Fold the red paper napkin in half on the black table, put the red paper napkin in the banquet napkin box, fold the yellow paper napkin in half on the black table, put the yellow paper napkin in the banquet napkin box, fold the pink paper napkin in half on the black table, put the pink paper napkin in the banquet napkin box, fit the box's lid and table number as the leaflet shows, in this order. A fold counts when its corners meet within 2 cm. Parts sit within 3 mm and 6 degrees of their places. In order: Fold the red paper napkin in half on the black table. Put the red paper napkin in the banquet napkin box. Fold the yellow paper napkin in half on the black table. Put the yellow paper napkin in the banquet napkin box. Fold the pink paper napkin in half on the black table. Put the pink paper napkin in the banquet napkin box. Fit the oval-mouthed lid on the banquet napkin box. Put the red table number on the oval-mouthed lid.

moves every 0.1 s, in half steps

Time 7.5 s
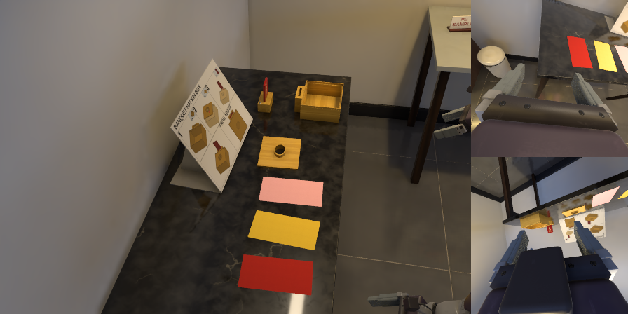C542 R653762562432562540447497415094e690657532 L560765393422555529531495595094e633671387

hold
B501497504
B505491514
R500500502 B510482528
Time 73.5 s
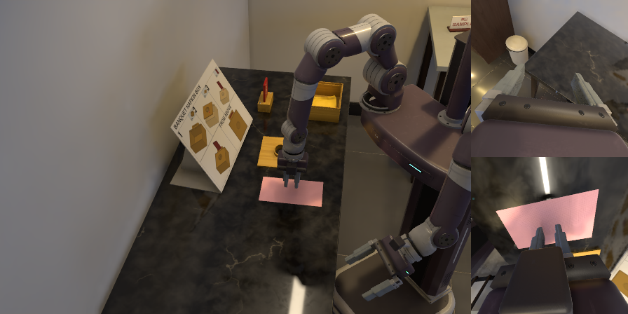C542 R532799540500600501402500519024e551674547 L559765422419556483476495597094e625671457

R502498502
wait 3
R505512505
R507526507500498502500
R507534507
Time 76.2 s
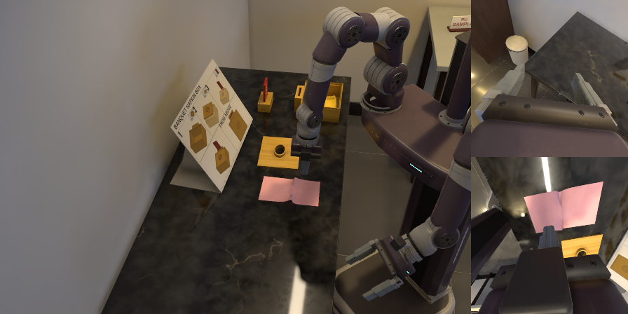C542 R540785540500600501402500518000e561661549 L559765422419555483476495597094e625671457

R430536513
R434538514
R438540512
R444540511
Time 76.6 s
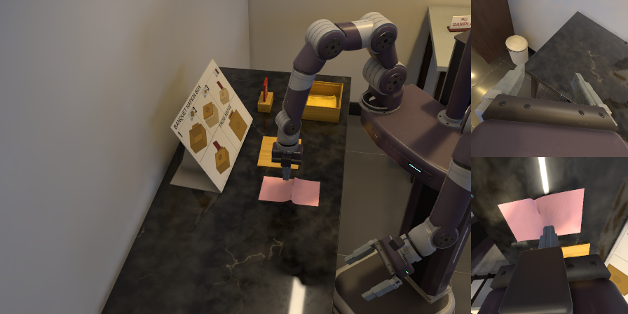C542 R526793543501600500402501518000e550671551 L559765422419556483476495597094e625671457

R453542508
R461540507
R469534506500500502527
R481520506
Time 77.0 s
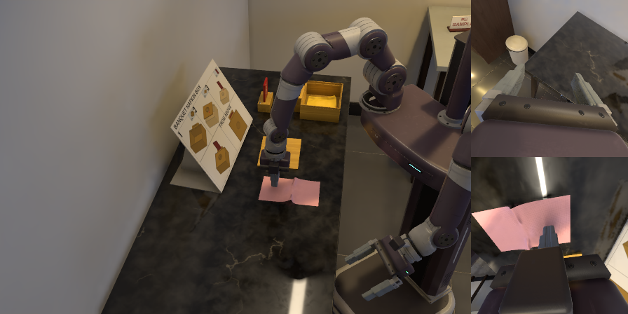C542 R517802545501600500402501518012e543680551 L559765422419556483476495597094e625671457

hold
hold
R504494501
R500480500
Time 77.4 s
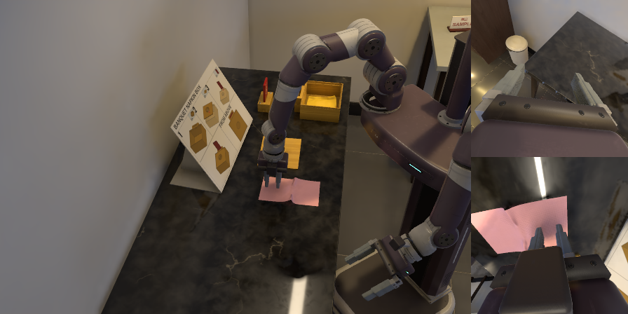C542 R517802545500600500402500518027e543680551 L559765422419555483476495597094e625671457

R498464500
R498458500
R500462502
R500476502
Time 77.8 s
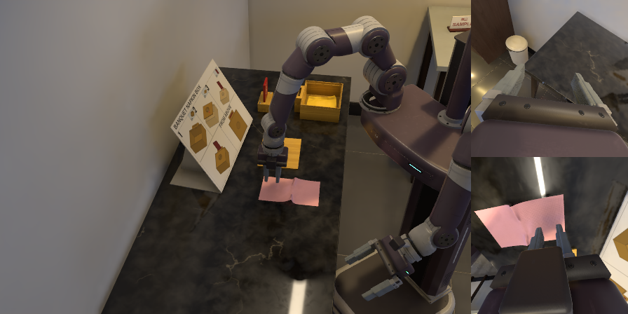C542 R516795545500600500402500518027e545674552 L559765422419556483476495597094e625671457

hold
hold
hold
hold
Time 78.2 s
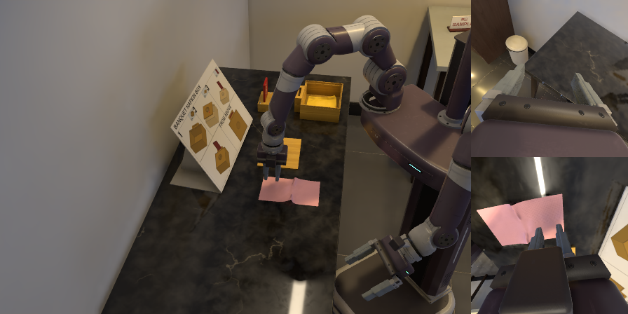C542 R516794545500600500402500518027e546674552 L559765422419556483476495597094e625671457

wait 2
R521502497500500500497
R543504493
R564510490
R572516489
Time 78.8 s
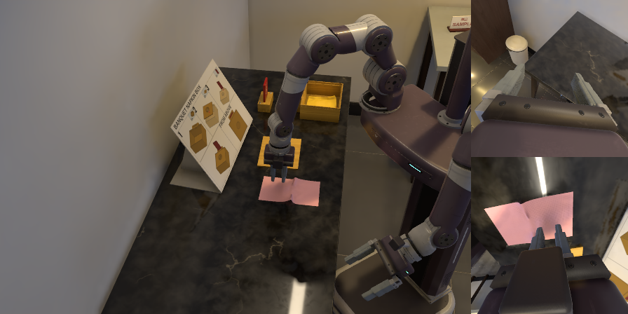C542 R523795544500600500402500518024e548673551 L559765422419556483476495597094e625671457

R564518490
R547514494
R525508497
hold
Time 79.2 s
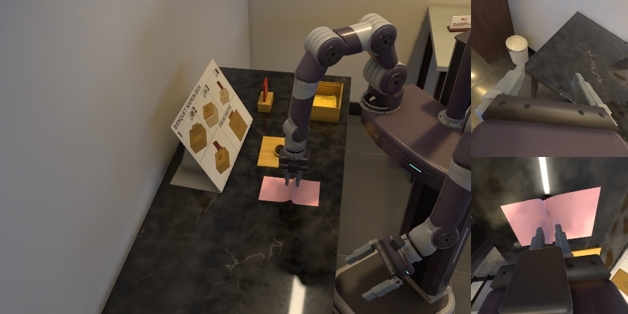C542 R533798542500600501402500518024e551673548 L559765422419556483476495597094e625671457

hold
hold
hold
R502502502500500500504
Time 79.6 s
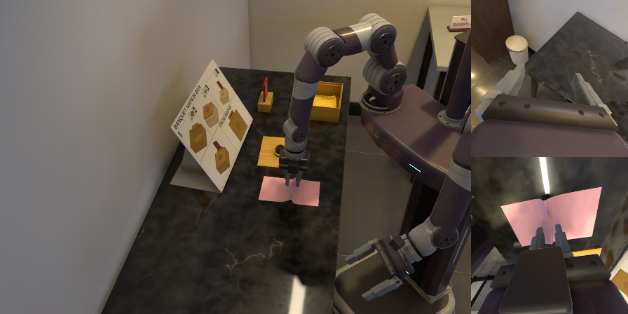C542 R533798542500600500402500518024e551674548 L559765422419556483476495597094e625671457

R502506502
R500510502
R500510500
R500510500
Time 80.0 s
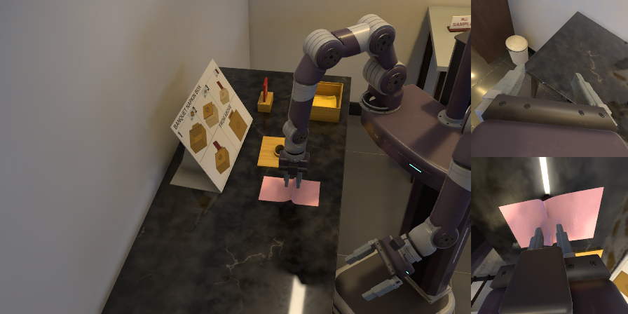C542 R533800542500600501402500518028e550675548 L559765422419556483476495597094e625671457

R500510502
R500510502
R500510502
R500510502500502500500
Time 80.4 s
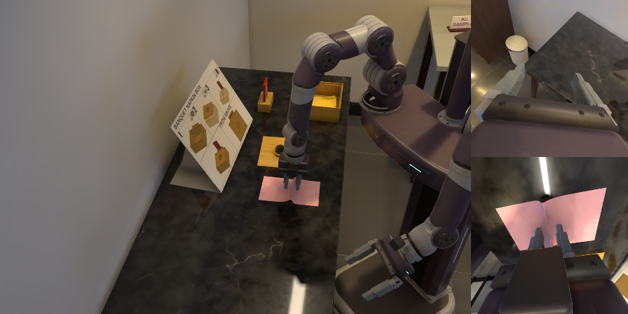C542 R533803542500600501402500518028e549678547 L559765422419556483476495597094e625671457

R500510502
R498510502
R500510502
R500510502
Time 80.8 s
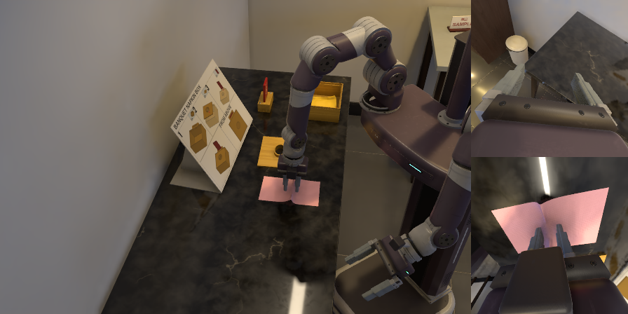C542 R532805542500600501402500519028e547680547 L559765422419556483476495597094e625671457

R500510500
R500508500
R502508500
R502498500
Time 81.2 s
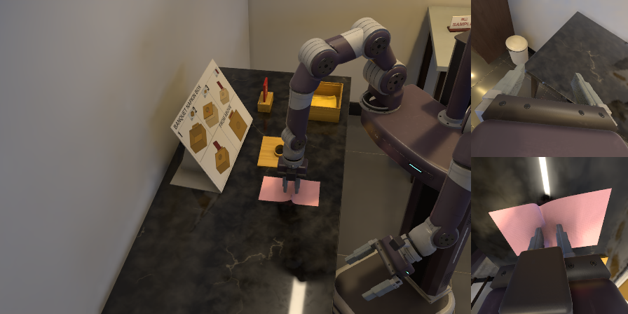C542 R532807542500600501402500519028e547681547 L559765422419555483476495597094e625671457

hold
hold
R502500502
hold
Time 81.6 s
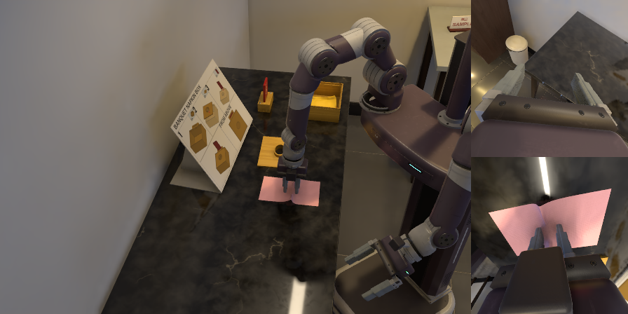C542 R532807542500600501402500519028e547681547 L559765422419556483476495597094e625671457

hold
R502502502
R502504502500500500490
R502504502500500500490
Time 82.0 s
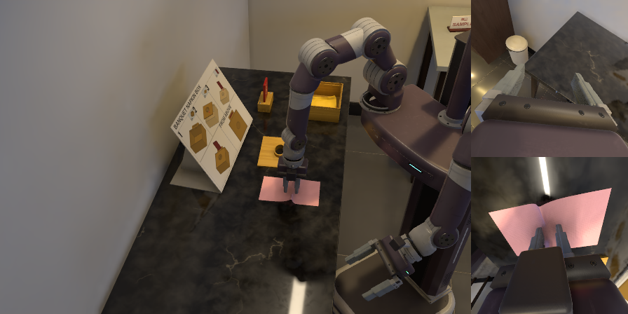C542 R532807542501600501402500519018e547681547 L559765422419555483476495597094e625671457

R500504502500500502491
R500504502500500502491
R500504500500500500495
hold
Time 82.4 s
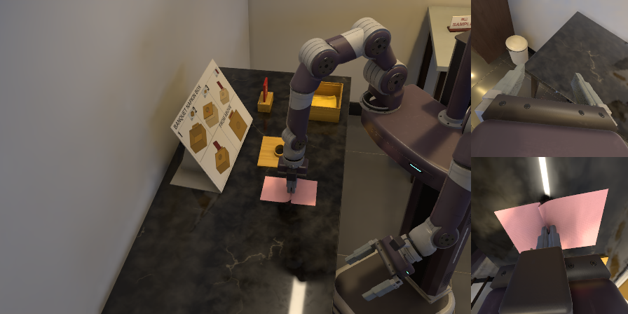C542 R532807542500600501402500519002e547681547 L559765422419555483476495597094e625671457

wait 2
R502502502
R502486502
R506466501
R510448499
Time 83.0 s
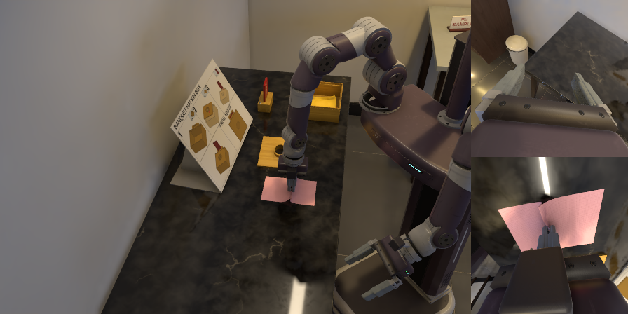C542 R532804542500600501402500519002e548679547 L559765422419556483476495597094e625671457

R520440499
R529434496
R535430494
R541430493
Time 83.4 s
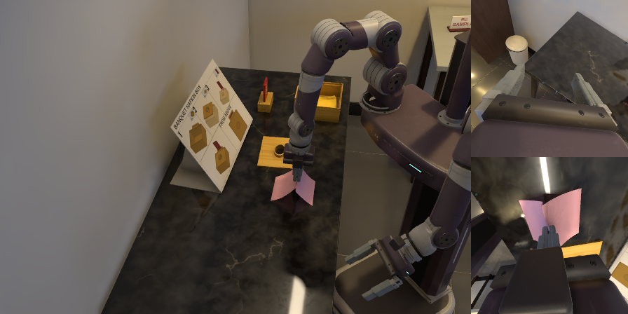C542 R537791541499600501402499519002e556666548 L559765422419556483476495597094e625671457

R545438494
R545456492
R539476493498500498500
R525490497
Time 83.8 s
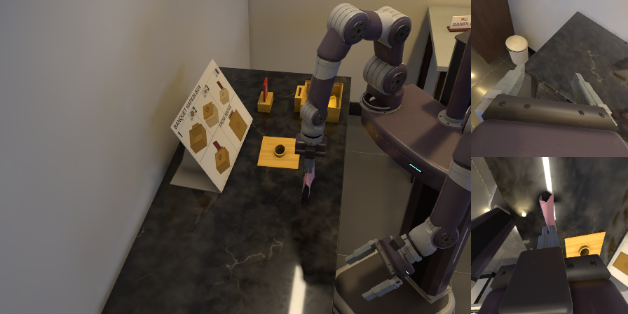C542 R546781539500600501402499519002e566657549 L559765422419555483476495597094e625671457

hold
R502500500500500500500
hold
hold
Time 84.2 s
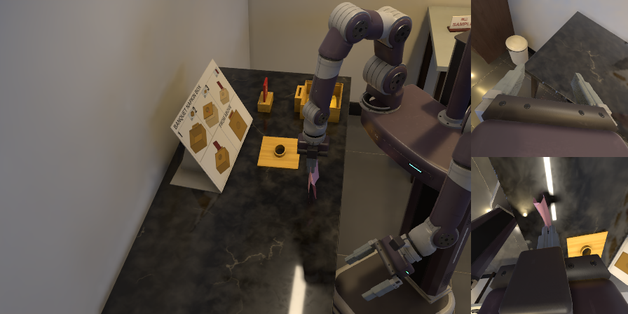C542 R547781539500600500402500519002e566657549 L559765422419556483476495597094e625671457

R502498502
hold
hold
R483506506
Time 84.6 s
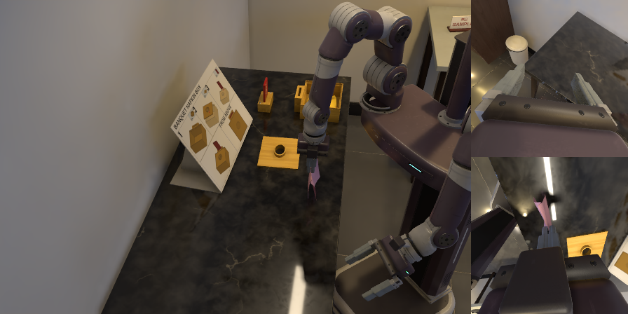C542 R547781539500600500402500519002e566657549 L559765422419556483476495597094e625671457

R463514509
R446522513
R437526516
R435530516
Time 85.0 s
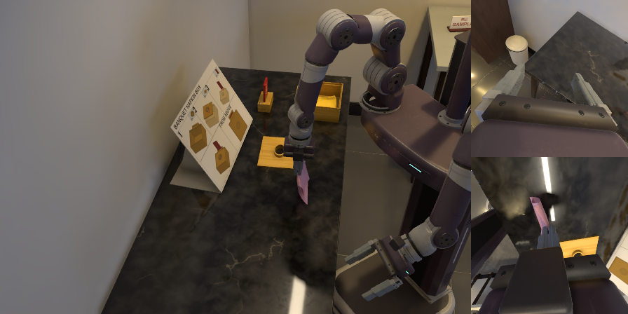C542 R535786542501600500402501519002e558662550 L559765422419556483476495597094e625671457

R436532514
R440536513
R444538513
R450538512
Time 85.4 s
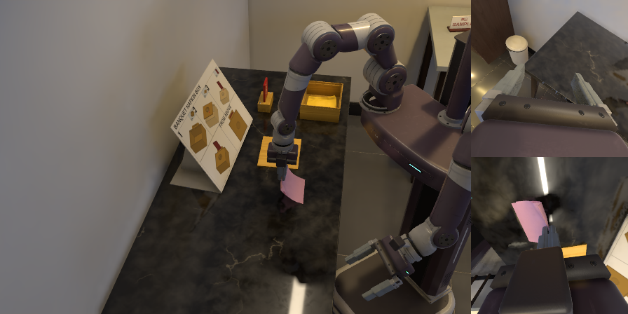C542 R523794544501600500402501519002e549671551 L559765422419556483476495597094e625671457

R456538511
R465536508
R471532506502500502525
R483518504
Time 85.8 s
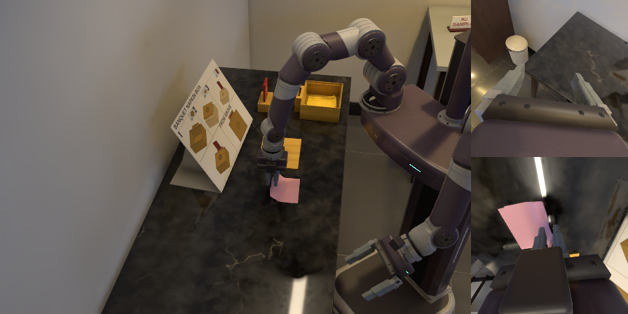C542 R516802546501600501402501519027e543679552 L559765422419556483476495597094e625671457

hold
hold
R502494500
R500480500
